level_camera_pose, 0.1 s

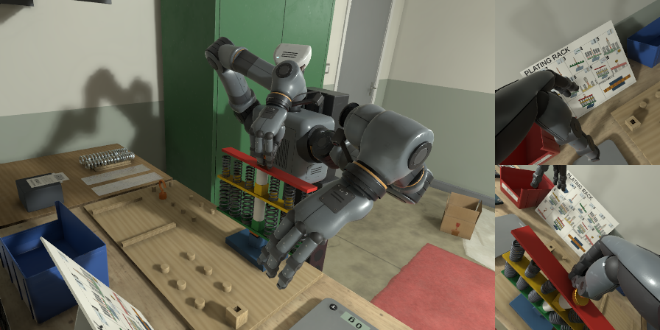R 70 292 749, 1 100 -2, -54 -1 -84, 0, tips 16 44 120, 24 50 125, 6 48 124, -14 43 57. L 98 313 425, -16 97 21, 80 0 60, 96, tips 17 13 122, 29 -106 123, 6 -107 125, -18 -107 121. Camera 1486, 2 38 93, 100 -6 0
R518573437501600498446499416000t500500500i500500500m500500500r500500500 L525578356484597521580500560096t500500500i500500500m500500500r500500500

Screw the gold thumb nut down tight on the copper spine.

R518573436501600499446499416000t505521490i499486493m500489492r500500499
